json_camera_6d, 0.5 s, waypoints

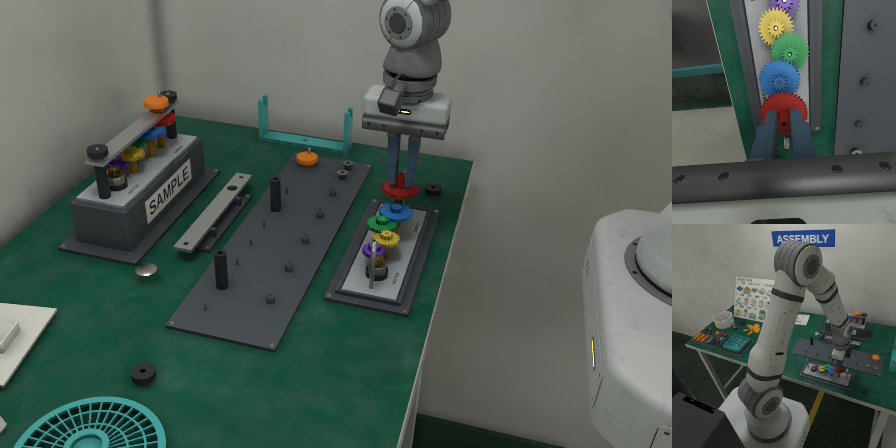R 92 -69 1001, -3 84 54, -96 -17 22, 13. Base. Camera 568, 3 -84 -54
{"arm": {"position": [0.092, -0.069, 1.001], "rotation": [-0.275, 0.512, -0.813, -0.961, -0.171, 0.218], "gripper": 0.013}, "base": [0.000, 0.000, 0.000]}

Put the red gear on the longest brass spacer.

{"arm": {"position": [0.092, -0.063, 1.005], "rotation": [-0.275, 0.513, -0.813, -0.961, -0.171, 0.218], "gripper": 0.000}, "base": [0.000, 0.000, 0.000]}
